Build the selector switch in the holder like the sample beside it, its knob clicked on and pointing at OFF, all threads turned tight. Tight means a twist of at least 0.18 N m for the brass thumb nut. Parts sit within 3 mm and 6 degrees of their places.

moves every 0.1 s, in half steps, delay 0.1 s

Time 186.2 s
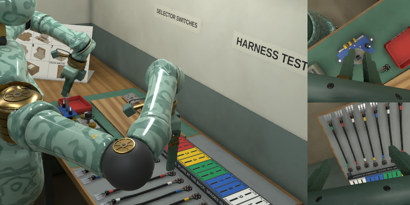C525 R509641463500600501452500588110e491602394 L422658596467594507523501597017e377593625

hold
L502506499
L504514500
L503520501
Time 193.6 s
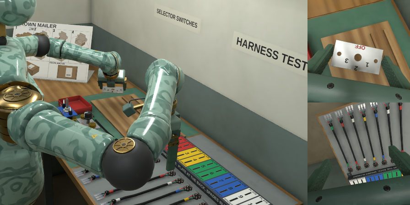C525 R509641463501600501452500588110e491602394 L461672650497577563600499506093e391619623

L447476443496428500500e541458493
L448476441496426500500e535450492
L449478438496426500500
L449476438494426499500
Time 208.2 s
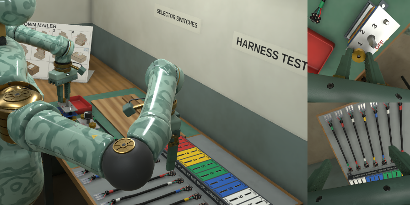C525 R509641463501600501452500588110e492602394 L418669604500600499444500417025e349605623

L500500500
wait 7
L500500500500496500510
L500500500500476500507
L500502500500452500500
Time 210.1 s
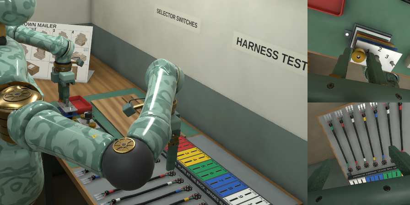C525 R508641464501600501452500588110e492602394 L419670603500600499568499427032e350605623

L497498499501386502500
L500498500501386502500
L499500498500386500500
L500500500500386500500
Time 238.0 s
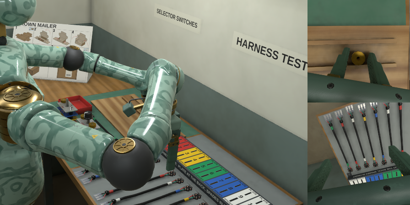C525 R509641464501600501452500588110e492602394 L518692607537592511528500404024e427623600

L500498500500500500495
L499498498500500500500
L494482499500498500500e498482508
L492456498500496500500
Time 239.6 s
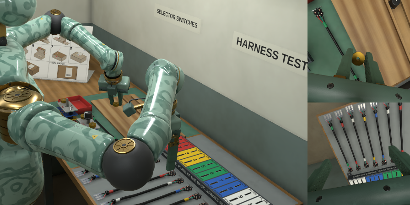C525 R509641464500600501452500588110e492602394 L466665598502593537600498498023e407589616

L393464478499424503500
L392466479499424503500
L391474477499426503500
L391482474499432503500
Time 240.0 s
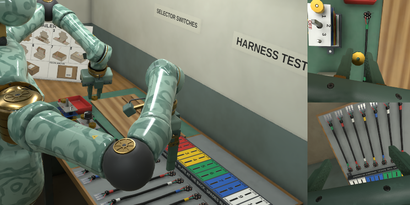C525 R509641464500600501452500588110e492602394 L444658593483593532587499550023e399578616

L410498477499448503500e456492513
L437512483499470503500e472512515
L467516493499488503500
L488510496
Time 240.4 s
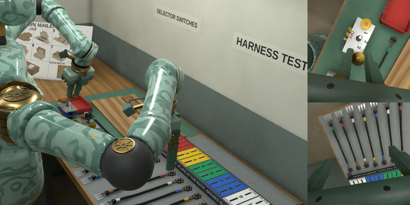C525 R508641464501600501452500588110e491602394 L428659589473593525567500574023e392578618

hold
hold
hold
L498510501
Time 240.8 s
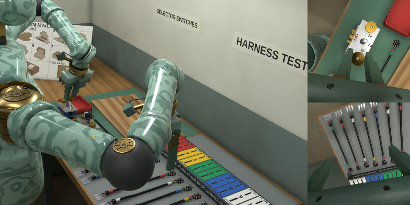C525 R509641464501600501452500588110e492602394 L427659589472593524567500574023e393578618

L497520502
L498528501
L497528499e505530508
L499522498e502534511
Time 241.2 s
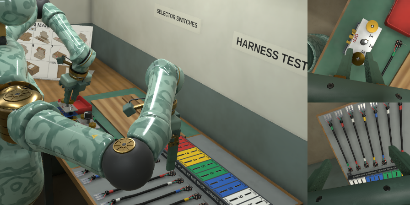C525 R509641464501600501452500588110e492602394 L427665589472593525567501574023e394582619

L500516500e500524507
L500514500e502514503
L499514498e504510502
Le503506501
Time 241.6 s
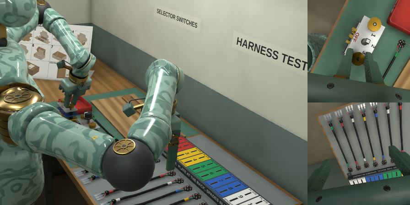C525 R509641464501600501452500588110e492602394 L427668589472593524567501574023e394586620

hold
hold
hold
L500500500500500500510
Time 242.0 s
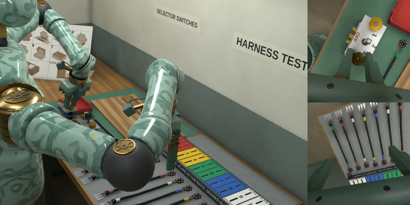C525 R509641464501600501452500588110e492602394 L427669589472593525567500574023e395586620

L500500500500500500508
hold
hold
L499498498498500497500
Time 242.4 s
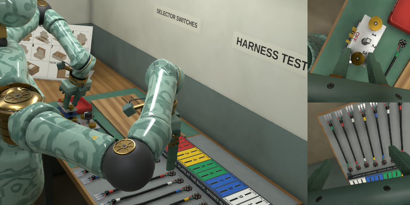C525 R509641464501600501452500588110e492602394 L427669589472593525567500574031e395587620

L501500497484500482500
L504504495469500465500
L504504495465500460500
L504502495470496464500
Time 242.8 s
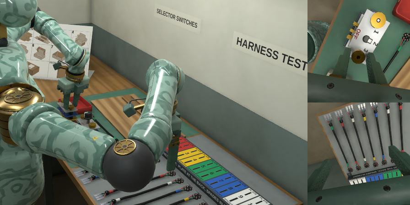C525 R508641464501600501452500588110e492602394 L428669589491599508567500574031e377594625

L504500495482478479500
L502500496492454491500
L501500497499424498500
L500500500500404500500
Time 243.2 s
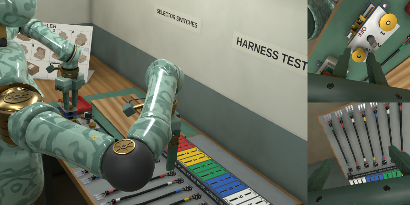C525 R509641463500600501452500588110e492602394 L429669588501600499541500591031e369597626

L500498500500394500500
L500498500500390500500e508486497
L499500498501390502500
L497500499498390501500e502498499
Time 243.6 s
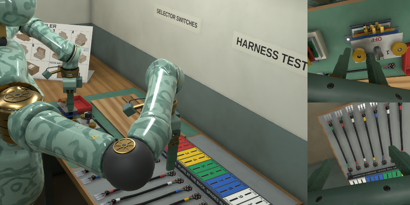C525 R509641464501600501452500588110e491601394 L429669588501600500465500594031e370594625

L498500501498390501500
L499498503500390500500
L500498500500392500500
L499500498500398500500
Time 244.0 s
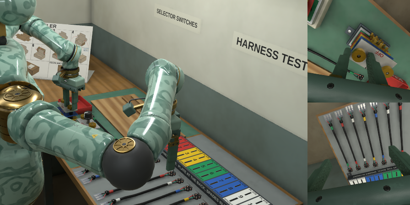C525 R509641464500600501452500588110e492602394 L429669588501600500409501541031e369594625

L499500498500434500500
hold
hold
L500498500500500500500
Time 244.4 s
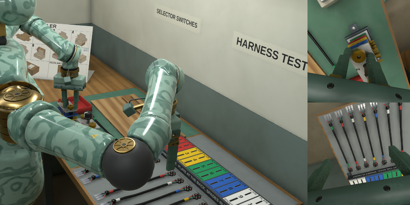C525 R509641464501600501452500588110e492602394 L429669588501600500401501512031e370593625

hold
L500500500500502500488
L499500498500506500500
L499500498500516500500
L499500498500554500500
L499500498500596500492
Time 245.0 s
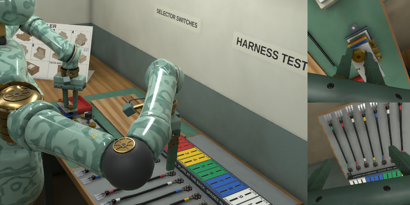C525 R509641464501600501452500588110e492602394 L429669588501600500402501522024e369594625

L499500498500618500500
L499500498500622500500
L499500498500622500500
L499500498500622500500
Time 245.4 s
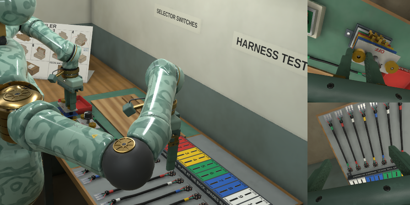C525 R509641464501600501452500588110e492602394 L428669588501600500441501581024e369596626

L499500498499622498500e496506500
L499500498499622498500
L499500498500622500500
L499500498500622500500
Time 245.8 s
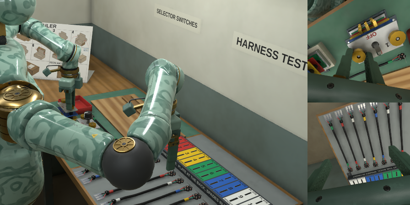C525 R509641464501600501452500588110e491601394 L428669588501600499535500594024e368599626

L499500498500622500500
L499500498502622499500
L499500498499622498500
L499500498499622498500
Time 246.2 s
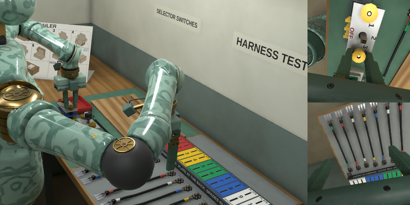C525 R509641464501600501452500588110e491601394 L428669588500600500590500543024e368601626

L499500498500622500500e498506501
L499500498502622499500
L501500497502622499500
L499500498499622498500
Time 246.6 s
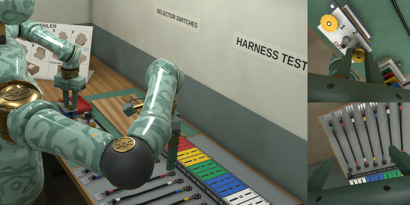C525 R509641464501600501452500588110e491601394 L428669588501600500585499448024e368603626

L499500498500622500500e498504501
L499500498500622500500
L499500498500622500500
L499500498499622498500
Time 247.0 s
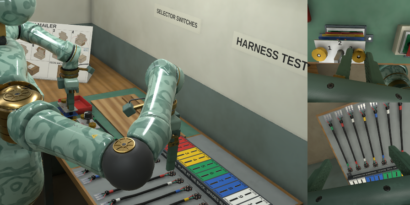C525 R509641464500600501452500588110e492602394 L428669588500600500514500401024e367604626

L499500498499622498500
L499500498500616500500
L499500498500586500500
L499500498500550500500
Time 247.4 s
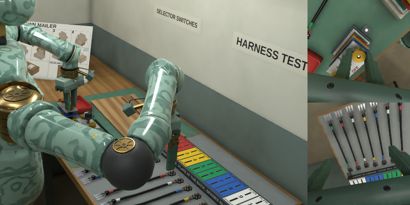C525 R509641464501600501452500588110e492602394 L428670588501600500436500423024e367607626

L499500498500522500500
hold
hold
L499500498500476500510e504488500
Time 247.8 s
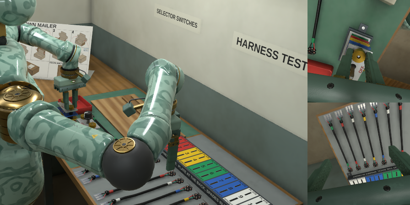C525 R509641464501600501452500588110e492602394 L428670588501600500425500434024e367607626

L500500500500450500508
L500498500500418500500
L500498500500396500500
L500498500500386500500
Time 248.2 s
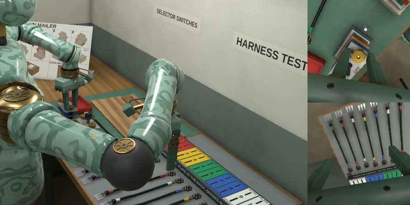C525 R509641464501600501452500588110e492602394 L428669588501600500460500408032e367605626

L500500500498384501500
L500498500500382500500
L497498499500382500500
L497500499500384500500
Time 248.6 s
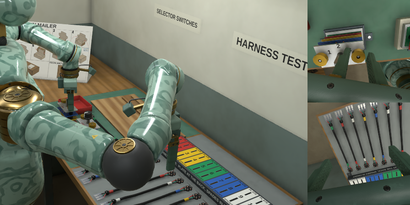C525 R509641464501600501452500588110e492602394 L429669588501600500542499409032e367604626

L500500500500384500500e504484500
L500500500500382500500
L500498500500382500500
L499498498498384501500
